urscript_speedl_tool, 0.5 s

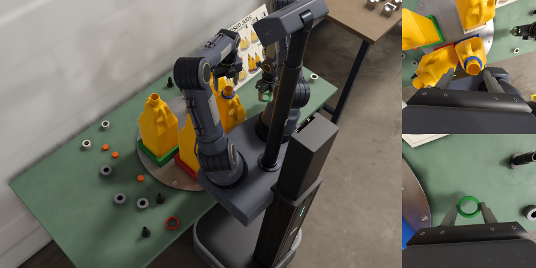R 310 1567 1349, 0 100 0, 83 0 56, 54. L 94 1227 1115, 1 100 -2, 93 0 38, 71. Base. Camera 1620, 0 81 58, 100 0 0

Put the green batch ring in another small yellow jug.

speedl(in_tool([0.000, -0.106, -0.204, 0.00, 0.00, 0.00]), a=5) # right
rq_move(152) # right
speedl(in_tool([-0.001, -0.231, -0.027, -0.02, -0.10, -0.43]), a=5) # left
rq_move(78) # left
set_base([0.000, 0.000, 0.000])
